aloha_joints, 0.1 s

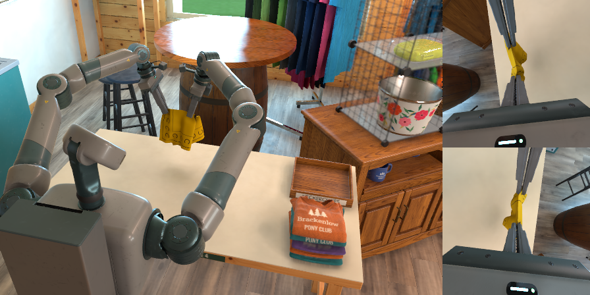R joints 114 18 -96 61 -62 86 -46, 743 -59 247, 10 31 -94, 99 -1 10, 3. L joints 117 17 -103 60 -55 82 -49, 744 51 247, 10 -32 -94, -99 1 -11, 3. Torso joints 528. Base. Camera -653 -491 1045, 82 18 -55, 23 -97 2
[2.049, 0.291, -1.806, 1.048, -0.965, 1.424, -0.859, 0.02, 1.988, 0.318, -1.667, 1.056, -1.083, 1.496, -0.811, 0.02, 0.528, 0.000, 0.000, 0.000]

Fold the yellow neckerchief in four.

[2.049, 0.290, -1.806, 1.047, -0.965, 1.425, -0.859, 0.00, 1.988, 0.319, -1.667, 1.057, -1.083, 1.496, -0.811, 0.05, 0.528, 0.000, -0.057, -0.001]
